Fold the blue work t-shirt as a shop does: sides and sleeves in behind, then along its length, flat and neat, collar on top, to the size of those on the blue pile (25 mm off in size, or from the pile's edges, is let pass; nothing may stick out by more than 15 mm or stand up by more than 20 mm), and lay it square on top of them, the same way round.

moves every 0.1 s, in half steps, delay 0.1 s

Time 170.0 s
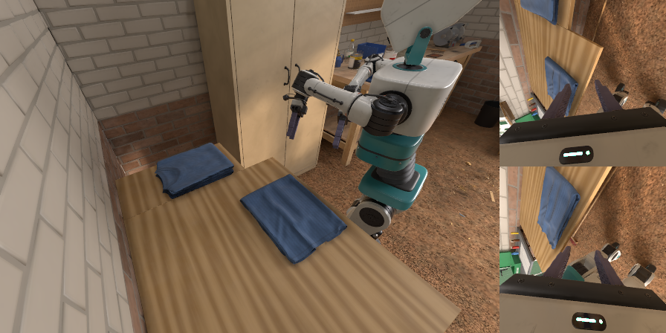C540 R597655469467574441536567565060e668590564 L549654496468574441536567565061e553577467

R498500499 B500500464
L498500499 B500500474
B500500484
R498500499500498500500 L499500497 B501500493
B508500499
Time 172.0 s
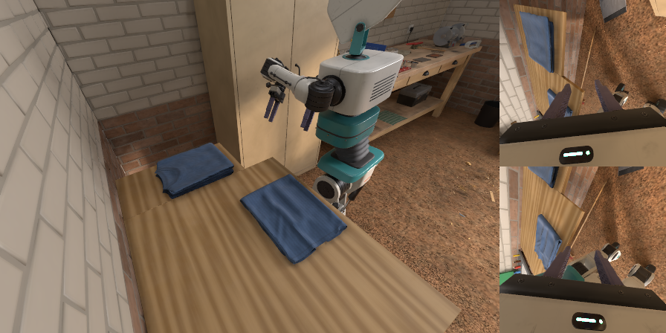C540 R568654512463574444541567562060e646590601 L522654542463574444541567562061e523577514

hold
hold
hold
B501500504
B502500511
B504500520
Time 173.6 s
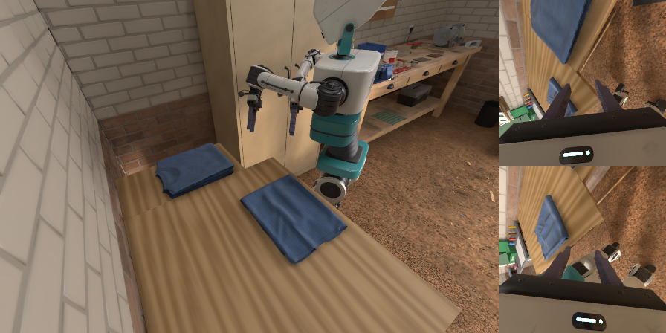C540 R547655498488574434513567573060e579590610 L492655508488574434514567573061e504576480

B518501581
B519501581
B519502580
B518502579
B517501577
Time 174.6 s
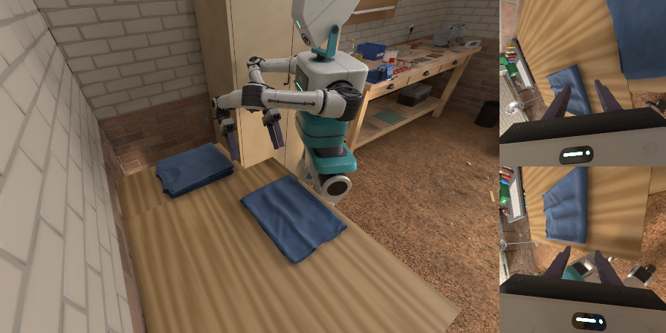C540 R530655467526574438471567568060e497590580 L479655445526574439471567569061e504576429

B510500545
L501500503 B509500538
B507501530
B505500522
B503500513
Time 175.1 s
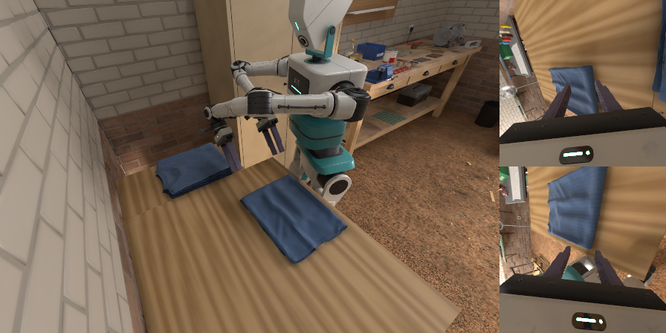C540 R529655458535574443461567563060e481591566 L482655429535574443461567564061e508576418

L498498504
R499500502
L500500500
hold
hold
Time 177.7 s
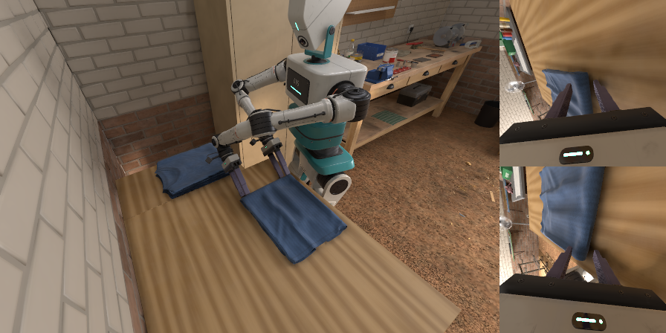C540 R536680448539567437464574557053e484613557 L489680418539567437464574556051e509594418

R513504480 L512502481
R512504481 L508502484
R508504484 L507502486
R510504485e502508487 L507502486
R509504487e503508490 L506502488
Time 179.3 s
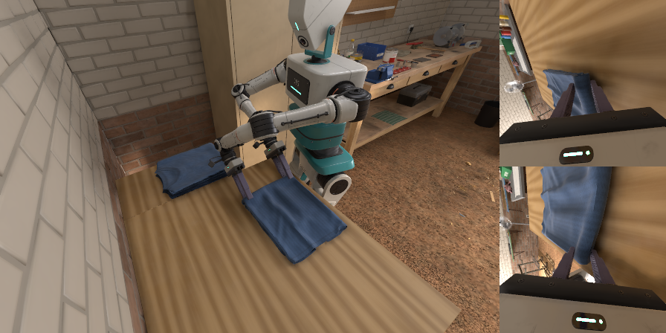C540 R540681442539567437464574557040e484616551 L493681412539567437464574557041e510592411

hold
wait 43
R500500500500500500490 L500500500500500500490
R500500500500500500490 L500500500500500500490
R500502500500500500490 L500500500500500500490
hold
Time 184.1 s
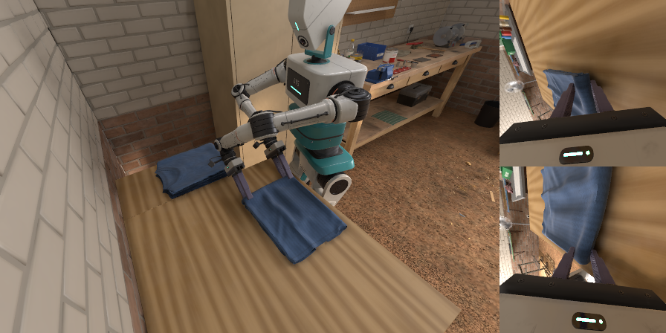C540 R540681442539567437464574557040e484616551 L493681413539567437464574557041e510592412

R500500500500500500497 L500500500500500500496
hold
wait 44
R500500500500500500490 L500500500500500500490
hold
R499502502 L499502502
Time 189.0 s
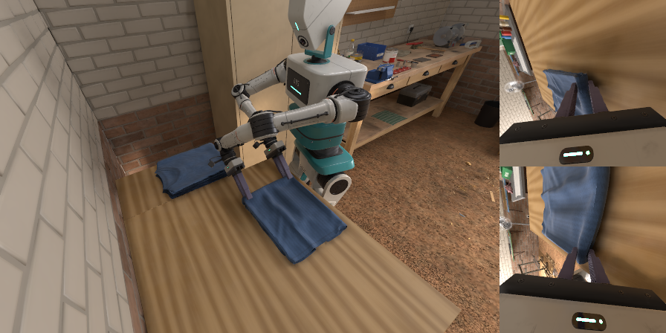C540 R539681442539567437464574557027e484616551 L493681413539567437464574557028e510592412

hold
L500500500500500500497
hold
hold
hold
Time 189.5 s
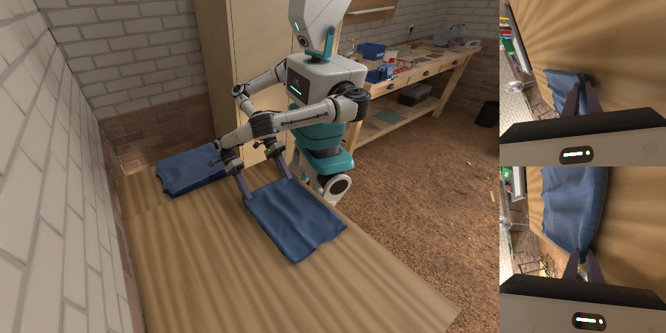C540 R539681443539567437464574557017e484616552 L493681413539567437464574557016e510592412

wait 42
R500500500500500500491 L500500500500502500492
R500500500500500500491 L500500500500502500492
R500500500500500500491 L499500502500500500492
R500500500500500500495
R500500500500500500495 L500502500
R500500500500500500495
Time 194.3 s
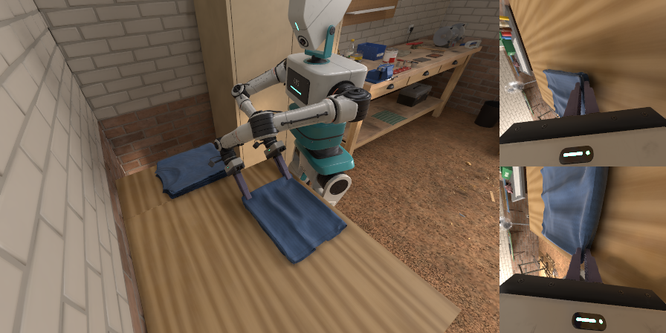C540 R539681442539567437464574557009e484616552 L493681413539567437464574557009e510592412

hold
hold
hold
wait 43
R500494500502500501500 L500492500502500501500
R500486500504500502500 L500484500504500502500
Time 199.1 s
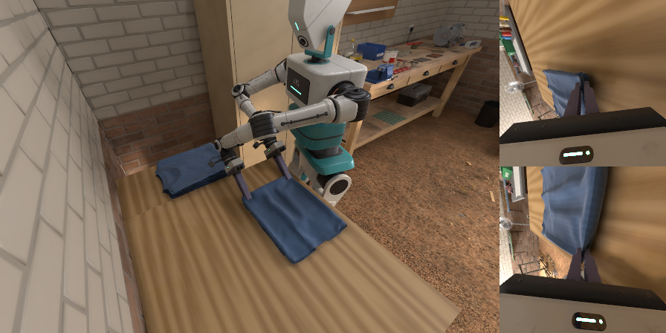C540 R539681442539567437464574557007e484616552 L493681413539567437464574557009e510592412

R501480498504500505500 L500478500505500503500
R501476498506500505500 L500476500507500504500
R501472498507500504500 L501474498507500504500
R504468497509500505500 L501470498507500504500
R502466496511500505500e485472472 L501466498509500505500
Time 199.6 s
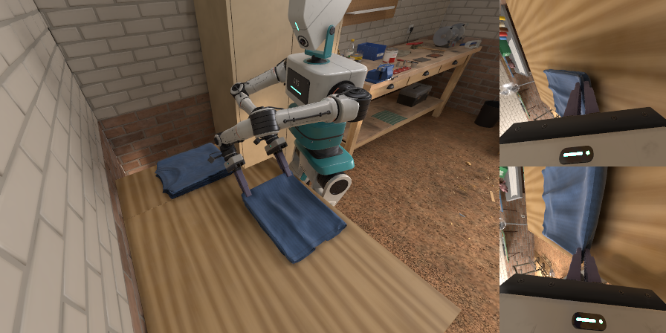C540 R539674442537572441462570561007e482613548 L493674413537572441462570561009e511584405

R501464498511500505500e485468472 L501464498511500505500
R501460498510500507500e486464470 L501460498510498507500
R503458499512500508500e486462466 L500458500510498507500
R501454498512498506500e487458464 L500454500512500506500
R498454499512498506500e489450461 L501452498512500506500
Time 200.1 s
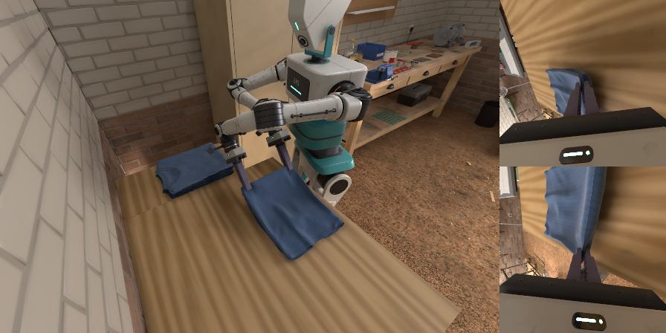C540 R540665442532579447458562567007e479605541 L493665412532579447458562567009e514576397

R499450497513500509500 L499450497512500506500e524456465
R501448498513500509500 L498448499514500507500
R502446501514500507500 L500444500513498509500
R500444500516500508500 L500444500513498509500
R500440500517500511500 L498442499516500508500
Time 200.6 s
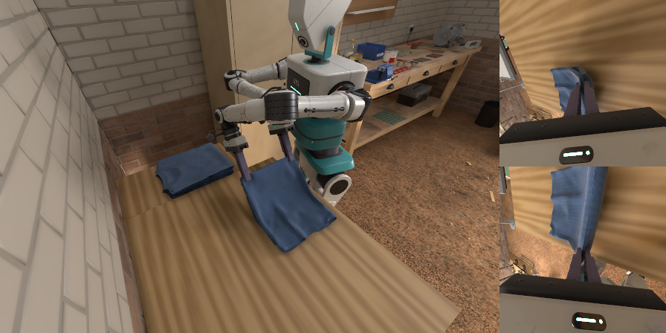C540 R540649441525588459454548574007e477588528 L493649412525588459453548574008e523563385

R499440502517500511500 L498440499516500508500
R497440501516500508500 L500438500515500510500
R497440501516500508500 L499440502515500510500
R497440501515500510500 L497440501514500507500
R498442499515500510500 L497442501514500507500e531476480
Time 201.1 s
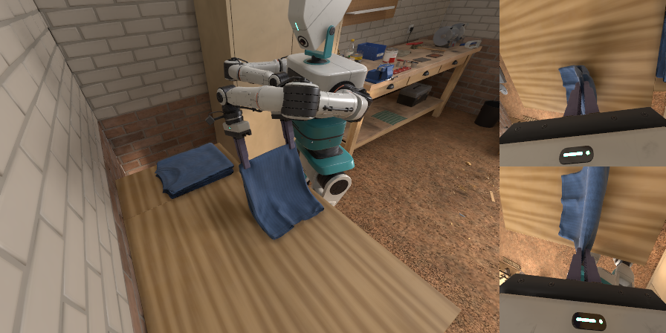C540 R539632442517595473450532581007e481572517 L492632412516595473450531581008e533556375

R496444500513500509500 L495444502513500509500e531474482
R496448503513498509500 L495448502512500506500
R495450504514498507500 L495450504512498506500
R493452505512500506500 L493450505512498508500
R492454507510500507500 L493454505511498505500
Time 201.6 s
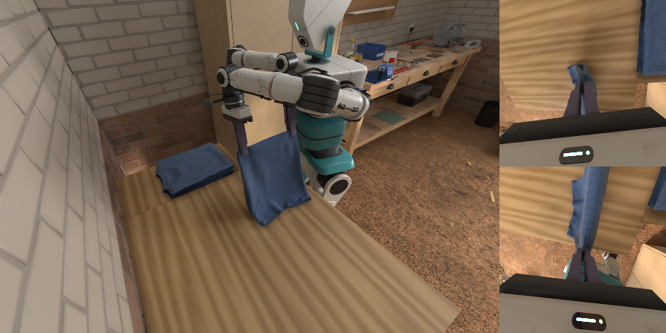C540 R538617442509598485448517583007e486560510 L491617413509598485448517583008e540551371

R490456511510498507500 L490456506511500505500
R488458510511498505500 L489458508510500507500
R487460509511500505500 L490460506508498506500
R488462510510498507500 L490462506509498505500
R488464510510498507500e521462497 L487464507511498505500
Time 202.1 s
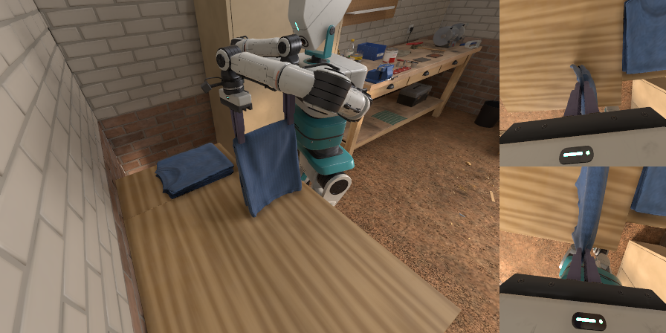C540 R535606445504600495446506584007e490552508 L488606415504600494446507584008e543549370

R487468509512498508500e525452504 L487468507510498507500
R484470510512498508500e526450506 L488470505510496507500
R482472509511496505500e525456508 L487472504510496507500
R479474510509496505500e519470507 L485474503510496507500
R480476512508496506500e516478504 L485476503508496506500
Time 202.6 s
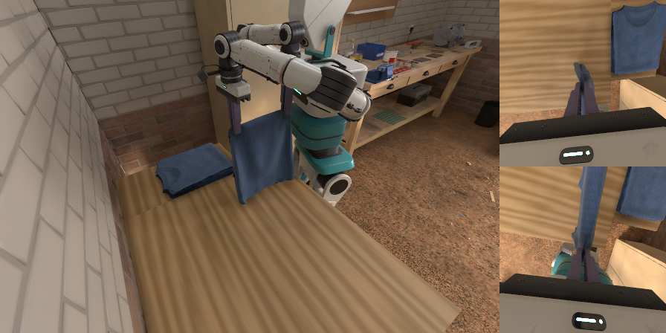C540 R531597447497600504443495582007e497540510 L485597416497600504444495582008e545548369

R481478511508496506500e514478503 L485478503508496506500
R481482511508496506500e516478504 L487480503506496505500
R482484509508496506500e516478504 L487484503507496504500
R485484508506496505500e514482503 L487486503507496504500
R487486507506496505500e513482505 L487488503506496505500
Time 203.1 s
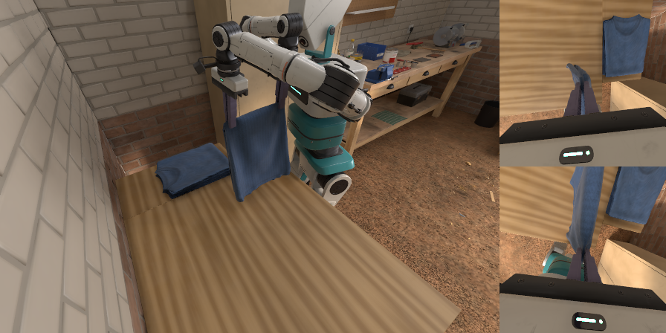C540 R525592450492599511441487580007e501535511 L481592417492599511441487580008e546547369

R487490507504496505500e513484505 L490488502504496505500
R488492505505498503500e512484506 L493490501
L497496501502498501500
R499498502
L500500500
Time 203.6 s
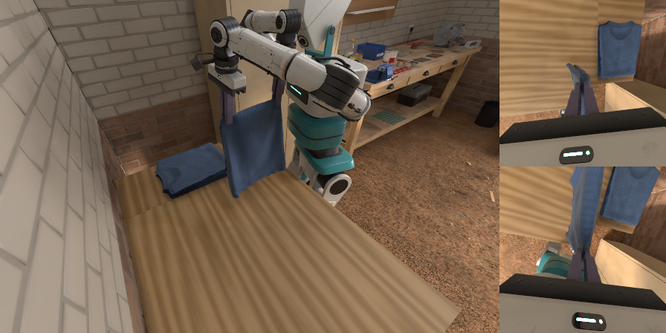C540 R523590451490598514440482578007e503532512 L479590417490599514439483578008e546547369

hold
hold
hold
hold
hold
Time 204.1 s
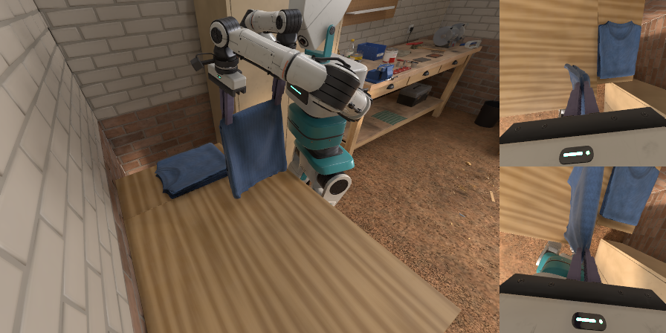C540 R523590451489598514440482578007e503532512 L479590417490599514439483578008e546547369

hold
hold
hold
hold
hold
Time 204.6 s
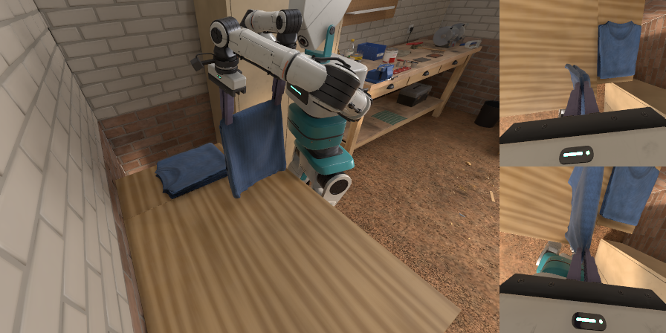C540 R523590451489598514440482578007e503532512 L479590417490599514439483578008e546547369

hold
hold
hold
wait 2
R490500506501496503500 L495500502502498501500
R482498513504494505500e505490512 L488498505504496505500
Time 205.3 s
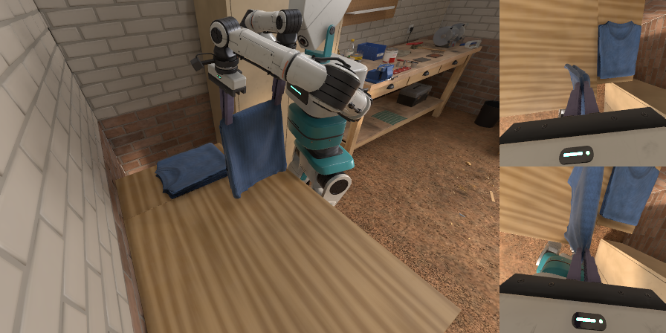C540 R523590451489598514440482578007e503532512 L479590417490599514439483578008e546547369

R476498517506494505500e514480516 L482498509506494505500
R472498519506492505500e517476520 L482498509506492505500
R468498524508490506500e514478521 L478498511508490506500
R461498527510490507500e506486519 L474498511509490509500
R456498529509490509500e505486521 L471498512509488509500
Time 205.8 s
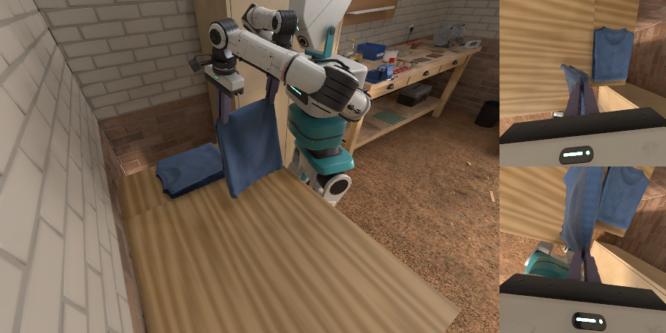C540 R515589457483597519435475571007e506527517 L474589420483597519435475572008e545548369

R451498531511488510500e509484522 L469498513511488510500
R448496532511486510500e511484523 L466498514510486512500
R443496534512484513500e514482525 L462498512512484513500
R437498535511482514500e507486526 L460498513512484513500
R431496534511482514500e495496527 L460496513511482514500
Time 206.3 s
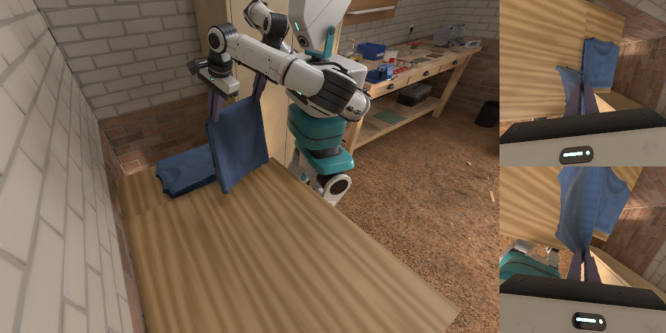C540 R502589465472593524430463561007e508523523 L465589423472593524430463561008e545549368

R426496534512482515500e491500527 L457496514510480516500
R424498535512480515500 L455498513512480517500
R419498535512478517500 L453498512512480517500
R416498533511478519500 L452500511512478517500e499498502
R412500532510476521500 L452500511511476519500
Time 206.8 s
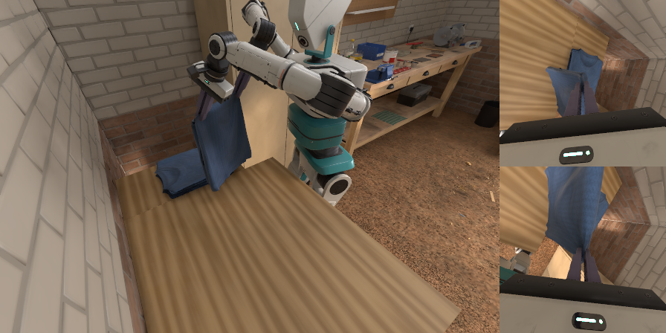C540 R479588475453584526426446541007e504524533 L452589427453584526426446541008e544550368

R409500530510476521500 L451498509508476520500
R405498528508474520500 L448498509508474520500
R399498527508472520500 L446498509507472522500
R394498527505472521500 L447498511505472521500
R392498523504470522500 L445498510505472521500
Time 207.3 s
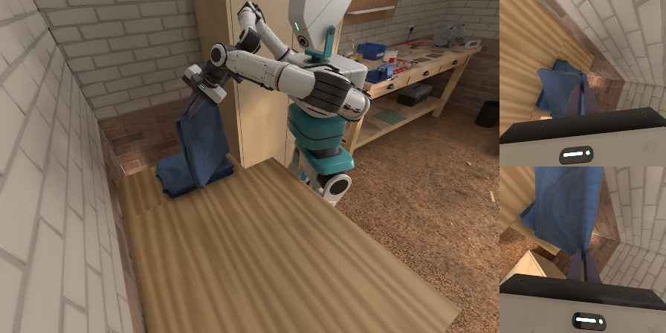C540 R455588482435573520430432521007e500527543 L439589429435573519430432521008e542549370

R388498517504470522500 L444498509504470522500
R386500512503470521500 L443500507503470521500
R388498508501470521500 L445498503501470521500e468488544
R391498503498472521500 L445498501501472521500e467490548
R396498497498474521500 L449498499500474522500
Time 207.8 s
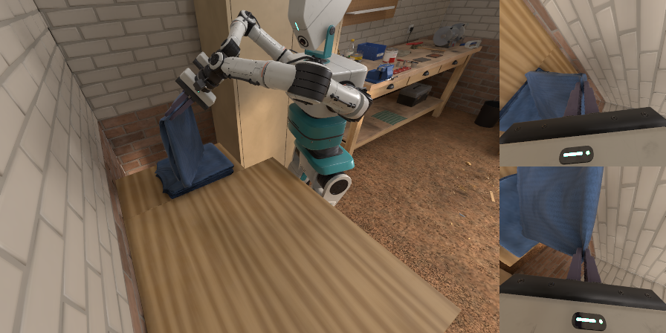C540 R425589487419559501441419500007e494536558 L424589431420559501441420501008e534546380

R403498489499474520500 L451500491499474520500
R408498482497476519500 L453500487497476519500
R414498479494478520500e481534506 L455498486497478519500
R418498476495478518500e482532500 L458500485495480518500
R421498473494480517500e480534494 L459500484496482516500
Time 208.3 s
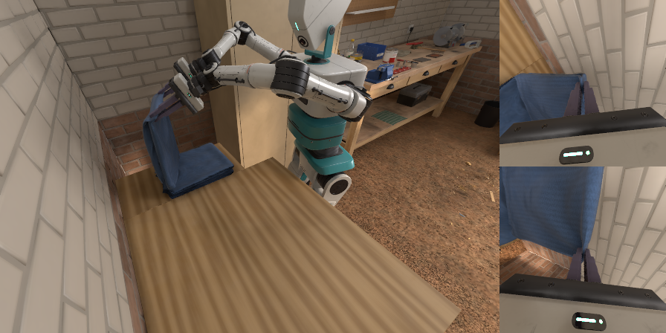C540 R398589484412544481457410490007e489546563 L410589429412544480457410490008e524548392

R425500475494482517500e479536489 L458502485496482516500
R430502475495482515500 L461502485495482515500
R433502473493484514500 L463502485495486513500
R436500472493486514500 L463502485495486513500
R442500473494488512500 L465504485495488511500
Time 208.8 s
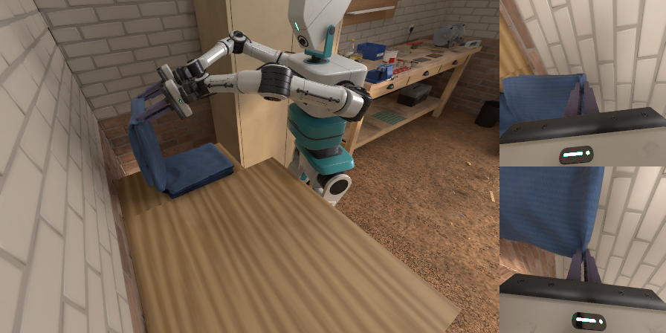C540 R376590476412530463473405488007e482558558 L398589425412530463473404488008e515557406

R446500475495488511500 L469502486495488511500
R449498476493488510500 L471500487495490511500
R454498476493490510500 L471502487495492509500
R460500477494492508500 L473504486496492507500
R464500477495494506500 L478502486496492507500
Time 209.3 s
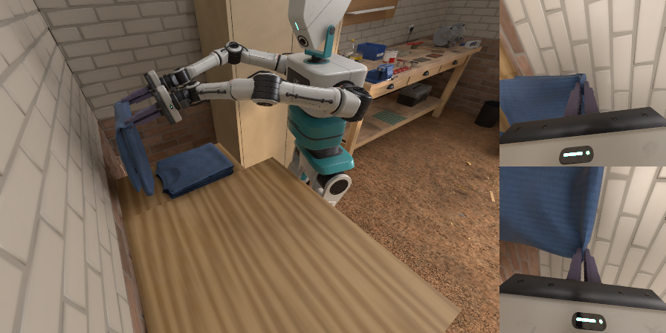C540 R362591470414520453483402490007e478567548 L389590421414520453482402490008e511565416

R467498481495494506500 L481500488496494507500
R472500484496494507500 L483500489496496507500
R477502488497496505500 L484500492497496505500
R480498490498498504500 L488502494498496504500
hold
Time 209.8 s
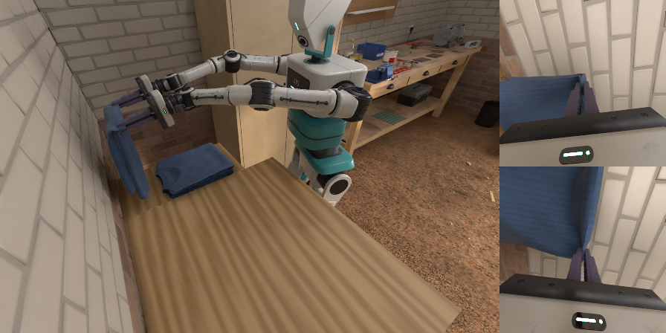C540 R355591465416515448487401492007e477572536 L384591418416515448487401492008e509572424

R497496496499500502500
hold
R498498499499500502500
hold
hold
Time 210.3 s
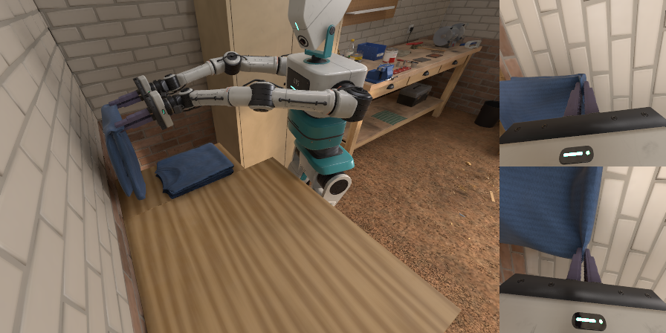C540 R354591464416514448488401492007e477573535 L383591418416514448488401493008e509572424

hold
hold
hold
hold
hold
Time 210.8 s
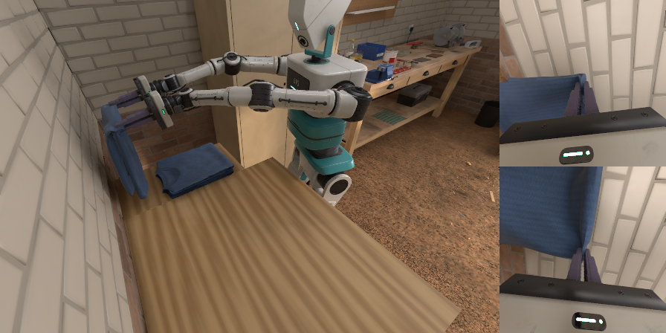C540 R354591464416514448488401492007e477573535 L383591418416514448488401492008e509572424

hold
hold
hold
hold
hold
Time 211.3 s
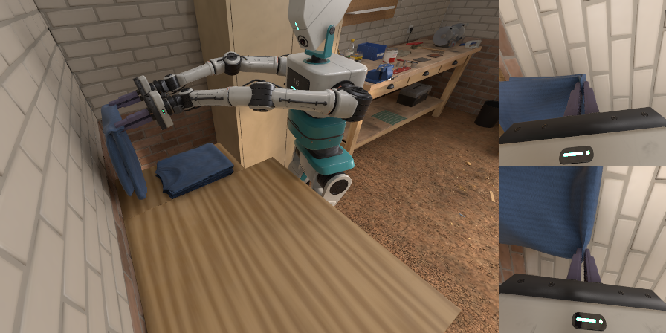C540 R354591464416514448488401492007e477573535 L383591417416514448488401492008e509572424

hold
hold
R501500503 L502500501
R504504505500500500500 L504504505500500500500
R506510505501500498500 L508508506501500498500
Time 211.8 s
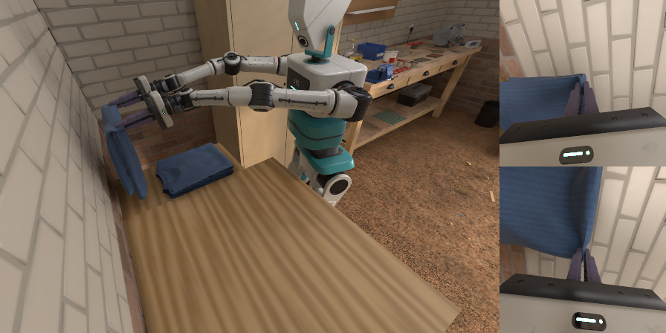C540 R354591465416514448488401492007e477573537 L384592418416514448488401492008e509572423

R511512505502500496500 L512512506502500496500
R513514509503500495500 L514514507503500495500
R515514510505500496500 L517518511505500496500
R517516511505500496500 L519518512505500496500
R521518511503500495500 L519518512504500493500
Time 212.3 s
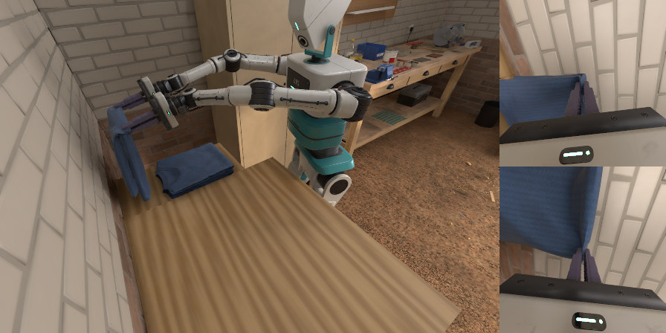C540 R358595467417519448484402490007e477571541 L387595420417519448484402490008e509570421

R522518514504500493500 L520518513504500493500
R524518514504500493500e505486530 L526518515504498493500
R528518516505500494500e506484532 L528518516506498492500
R528518519506500492500e509480531 L529516517506500492500
R530512520505500491500e510476530 L531514518505500491500
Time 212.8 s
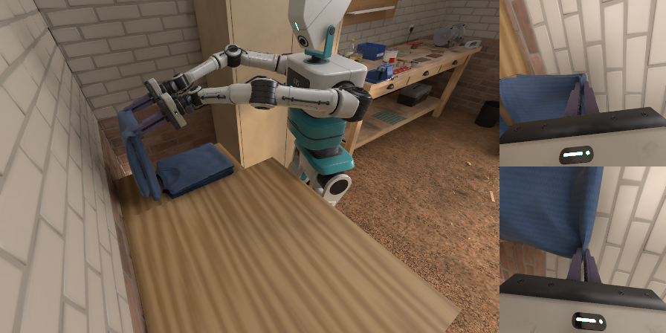C540 R365601472418528450476404485007e478567551 L395601425419528449476404485008e510566417

R535514520505498491500e511474530 L535514520505500491500
R536512523506500492500e513472531 L536514523506500492500
R537512524506500492500e514478534 L537512524506500492500
R538512522505500491500e513486536 L538512522505498491500
R537516524505500491500e512488533 L537516524505498491500
